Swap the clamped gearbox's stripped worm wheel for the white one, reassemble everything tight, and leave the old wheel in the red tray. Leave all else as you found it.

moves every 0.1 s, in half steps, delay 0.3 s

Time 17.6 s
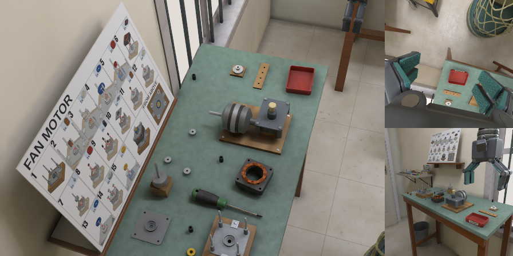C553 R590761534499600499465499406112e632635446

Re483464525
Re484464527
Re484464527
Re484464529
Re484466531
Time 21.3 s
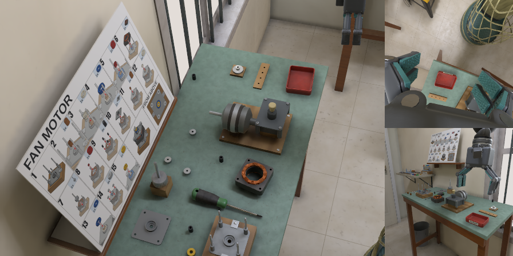C553 R587767524505599489480491403112e609599489

R485526415473460490500e483532549
R485522413473458490500e483534551
R487518413473454490500e483538555
R487514415473450490500e483542557
R487510419473450491500e483546561
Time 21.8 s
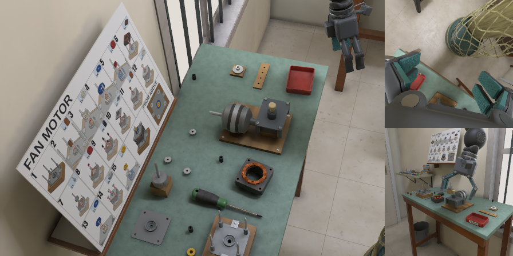C553 R582774503521594473511470405112e604606498

R486504423476448493500e486548563
R482498431478448495500e487550561
R476494437480448499500e490554563
R473494445484450501500e490556565
R465494456488452505500e490560563
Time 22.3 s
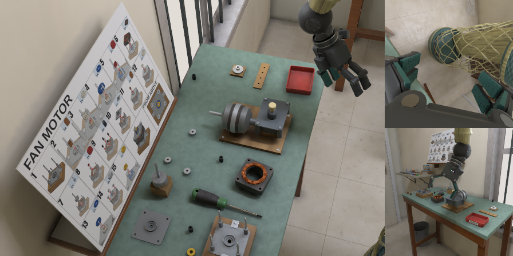C553 R578776481544584469549449429112e598617512

R460494462490456509500e492566565
R452496469493462510500e494572566
R448500475495468514500e496578566
R445502481497476518500e500580566
R443500487501484518500e504578564
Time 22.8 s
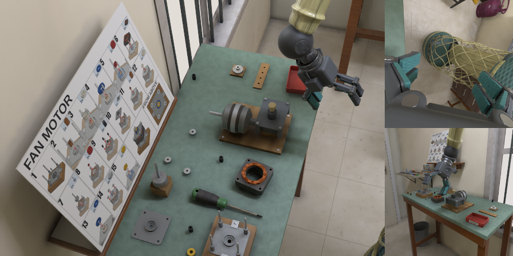C553 R569774469552584482576445465112e595632528

R442498495501488520500e505578558
R440498501503492522500e509576554
R438496508503498524500e513572549
R439492512503500524500e517566545
R441488517503502522500e518564541
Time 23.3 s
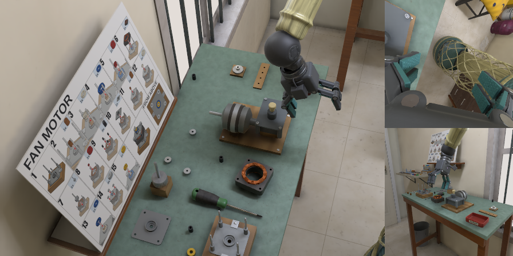C553 R553774466540591491589459481112e595653545

R443488521505506522500e518560537
R447488527505508522500e520552533
R452486529505508520500e520550531
R458486528505508518500e520546527
R462486530505508516500e519536523
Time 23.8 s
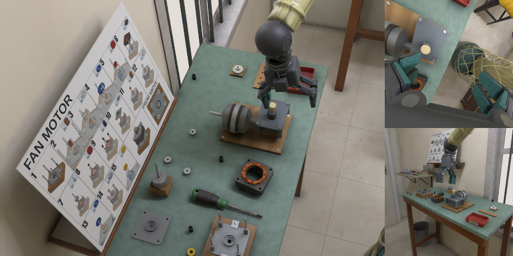C553 R537771471519598495595480477112e599671557

R466488528505508514500e517530519
R473488524505508512500e513528515
R481492519505506510500e511522511
R485494517502504508500e511514509
R491496511502504504500e506508506
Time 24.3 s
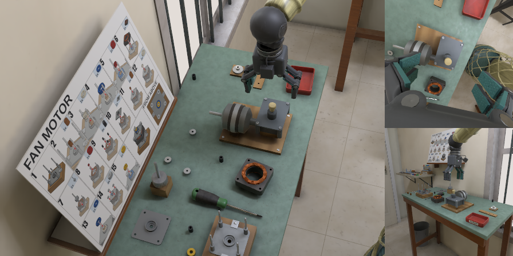C553 R526767479505600498595495469112e604682564

hold
hold
hold
hold
R506516492500500500460
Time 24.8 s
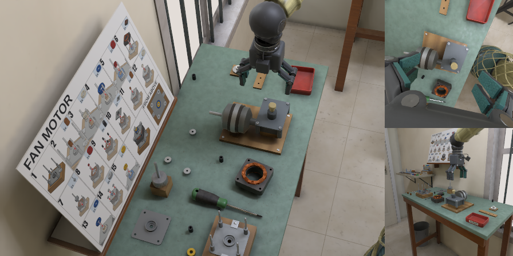C553 R523766483500600500594500465112e607686566

R513534483500500500460
R519552479500500500460e492526500
R517562479500500500460e490532501
R511558487500500500472e492528500
R504544496
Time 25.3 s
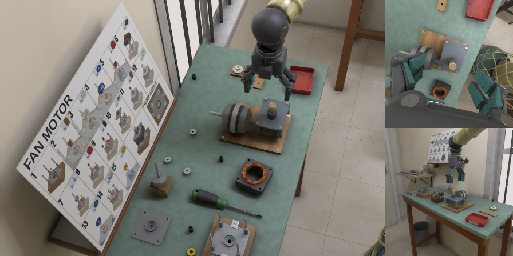C553 R525771481500600500594500465086e606687565

R502530500
R502518500
R500508498
hold
R500500500
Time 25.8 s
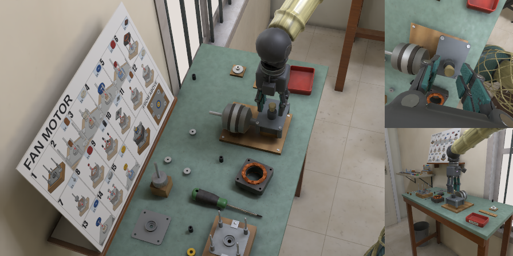C553 R527783479500600500594500465046e603693565

hold
R500500500500500500462
hold
hold
hold
hold
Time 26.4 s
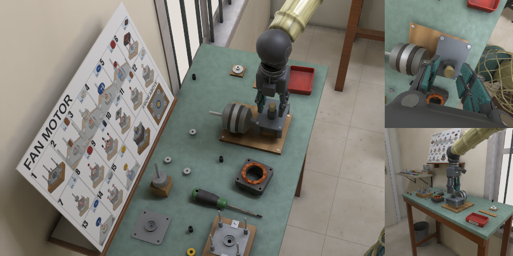C553 R527784479500600500594500465043e603694565

hold
R500480498
R502464500e510486505
R513460509e523486513
R529476524500500500500e539492524
R553500545e562500537
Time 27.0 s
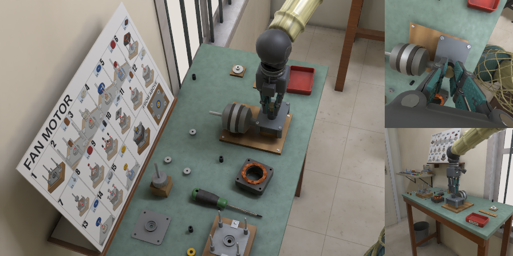C553 R527783479500600500594500465017e603693565

R572522564e587514549
R580542570e593526549
R574556562e584530541
R550580541e549536523
R525598521e515542509
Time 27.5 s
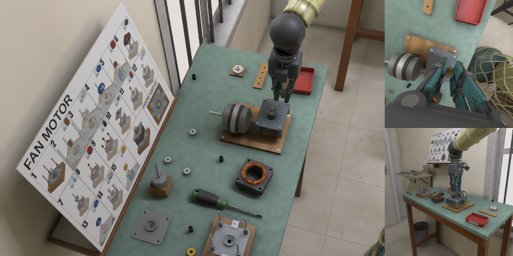C553 R537780488500600500594500465016e617692572

R511598509e494544500
R504582502e490538499
R502558498
R500534500
R500514498
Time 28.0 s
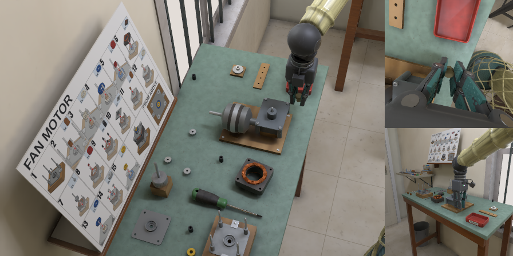C553 R549802498501600500594500465016e628703578

hold
hold
hold
hold
hold
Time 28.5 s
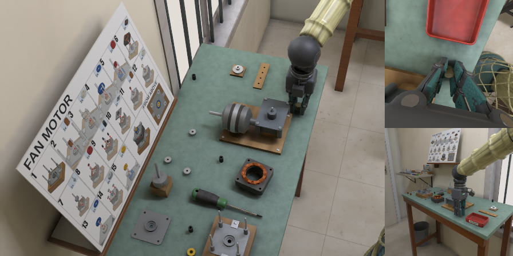C553 R549811498500600500594500465016e626707577

hold
hold
R498498498500500500513
hold
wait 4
R500478500
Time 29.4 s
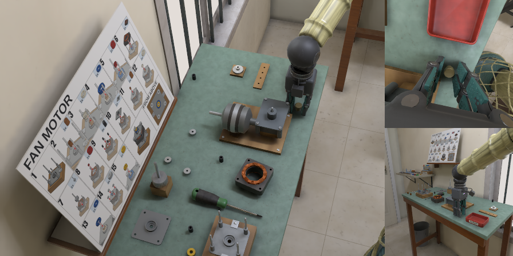C553 R549810498500600500594500465030e626707577

R500450498500498500532
R498422496498488500500e514468503
R489406491500476500500e508460502
R472406472500464500500e477458487
R451416449500456500500e446460475
R432436428500454498500e416464459
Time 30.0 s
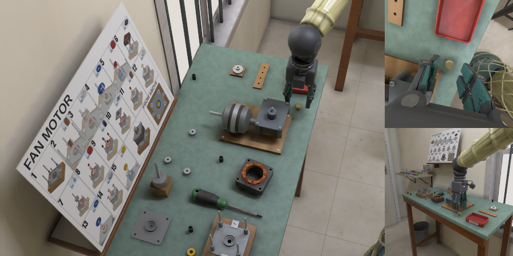C553 R549798497500600500596500471060e628702578

R423460416500454498500e399476448
R419482412500456500500e397490442
R419494410500456500500e396496436
R419510412500456500500e400508432
R419520412498456502500e404516425
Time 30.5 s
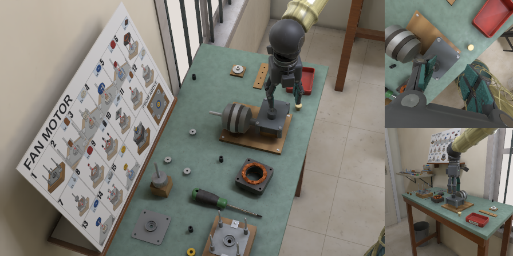C553 R533780481500600500599500512062e612692570

R421530412498456502500e409520423
R421534412500456502500e413524419
R421534414500456502500e419530416
R421536414498456502500e425530414
R421536416498458502500e431530412
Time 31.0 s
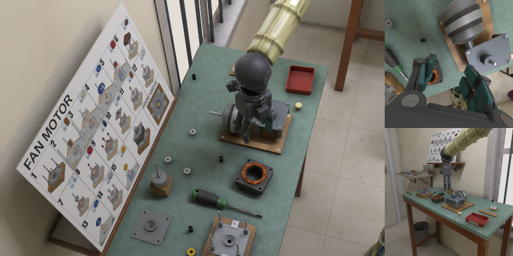C553 R511785457501600500586499552062e584694550

R421538416500458502500e435536408
R421536416500458502500
R425534420498460502500e449536411
R444526439498468504500e464530432
R464518462500478504500
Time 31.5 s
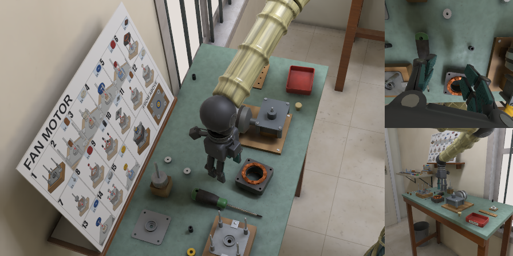C553 R489794434501600500558499582062e563703526

R481506485500490502500
R494502496
hold
R500500500
R500502500500500502490
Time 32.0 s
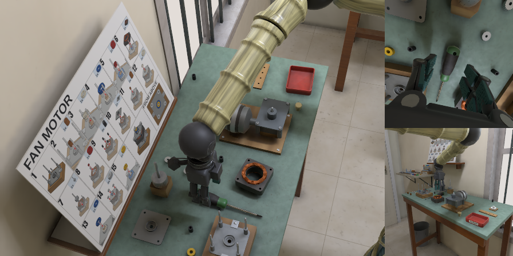C553 R478799422501600500539500592062e554708508

R500516498
R498532496e500524496
R498544494e495532488
R498548496e497530490
R500540498e498524492
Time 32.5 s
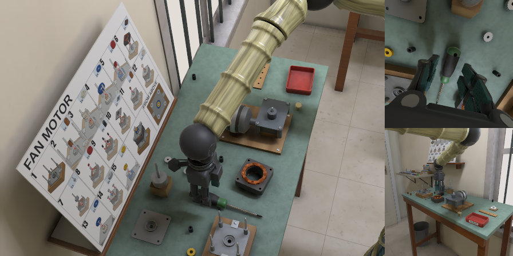C553 R478801422500600500539500592052e554709508

R502526500e498516494
R502514500
hold
R500500500
R500500500
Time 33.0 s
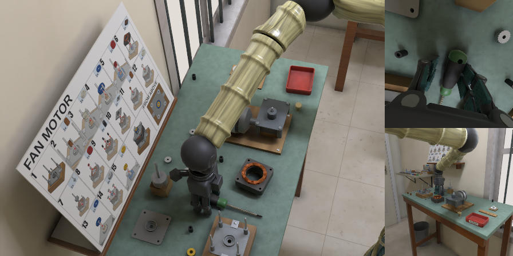C553 R477811421500600500539500592052e553716506

R500500500500500500468
hold
hold
hold
hold
hold
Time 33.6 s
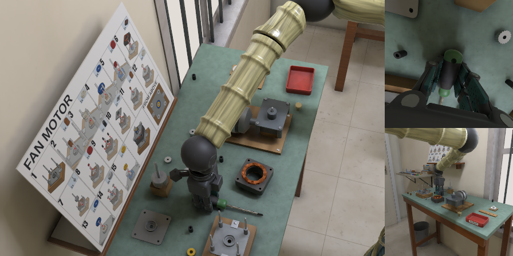C553 R477811421500600500539500592031e553716506

R500472500
R504444506502502500500e503466512
R518430529506512502500
R533434552510522503500e523444551
R544440576514530505500e532438562
R555450591516536507500e538438568
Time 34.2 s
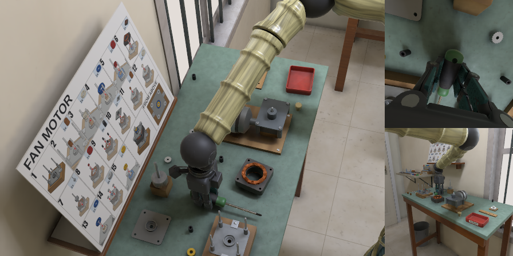C553 R477805422500600500540500592031e554712507

R559454595518538507500e540442564
R560454597520538507500e541444560
R561458595520538505500e543448556
R559456595520540505500e543446550
R560454597520540507500e547448549
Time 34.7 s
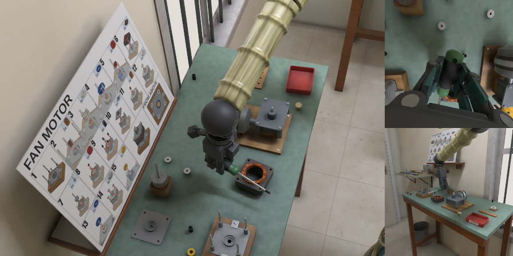C553 R490790442495599514564493576031e563696524

R559454595518540507500e549450547
R562456597518540507500e551458547
R559454595520540507500e551458543
R559456595520538505500e550462539
R559454595520538505500e554464541
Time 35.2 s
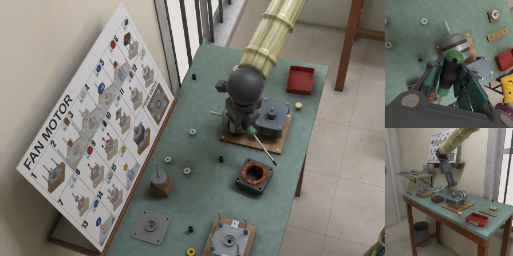C553 R507779467496595532587487547031e576682539

R561456595520540507500e559468543
R561454595520540507500e560468541
R560454597520540507500e562470539
R559454595520540507500
R559460593520538507500e557440517
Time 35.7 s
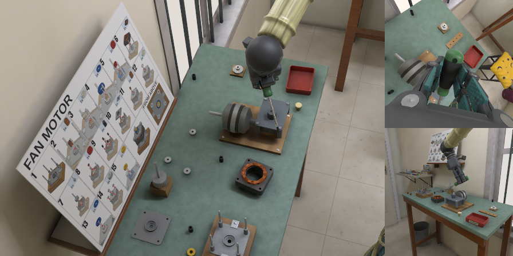C553 R523767493505588548599489510031e591672551

R557468585518536505500e550414497
R544498566514528505500e530448494
R528532542510520503500e508498504
R513564523e486528505
R503578510e472540500
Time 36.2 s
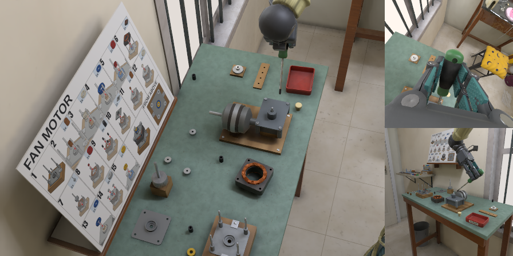C553 R539756518518579558597497474031e608658557

R500576496e468540496
R497566486e467534492
R492546472498500502500e467526488
R486522461492500502500e477514489
R488500463474500509500e525512523
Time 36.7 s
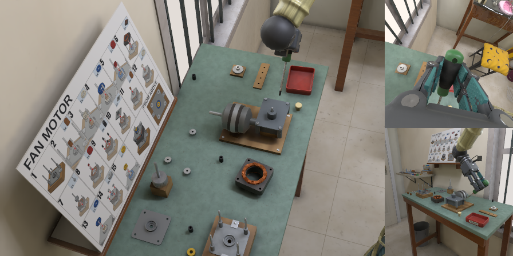C553 R543772524522577560594500466031e604664558

R492484472455500517500e580516560
R495476478439502522500e615524580
R495476480433502524500e627538581
R491476480433500524500e626546573
R491478478437500524500e616554562
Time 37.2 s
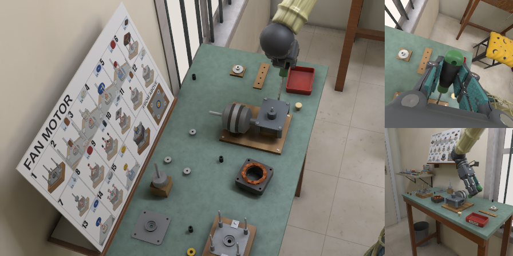C553 R540777516517587547594500466031e606669561

R493480476437502524500e605562550
R495482478437502524500e601564542
R495484482445500521500e584558531
R495488486457500516500e561546521
R495494490474500509500e533526510
